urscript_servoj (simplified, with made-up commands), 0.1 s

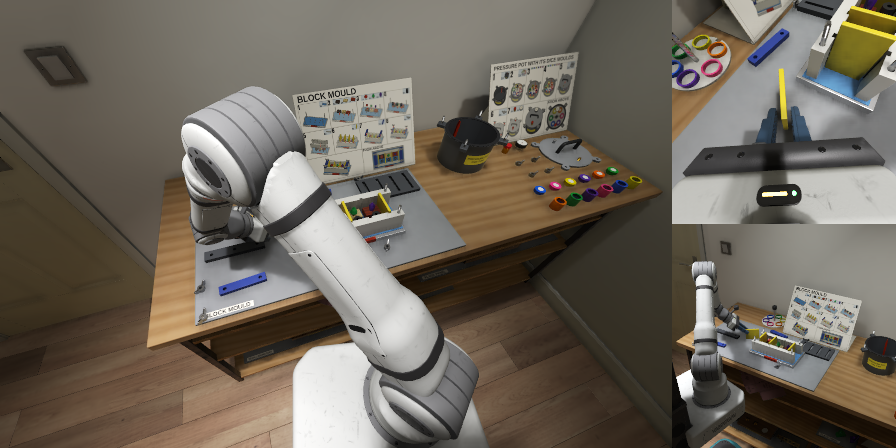R joints -48 39 109 -63 56 140, 518 267 65, 54 -51 -67, -68 -73 1, 20. Torso joints 452. Base. Camera 0 142 678, 63 -6 -77, -10 -99 0
servoj([-0.8448, 0.6804, 1.9027, -1.0998, 0.9820, 2.4413])
rq_move(210)
set_torso([0.452])
set_base([0.000, 0.000, 0.0000])

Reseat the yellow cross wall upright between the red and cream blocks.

servoj([-0.8436, 0.6590, 1.9023, -1.0837, 0.9898, 2.4137])
set_base([0.000, 0.000, 0.0004])
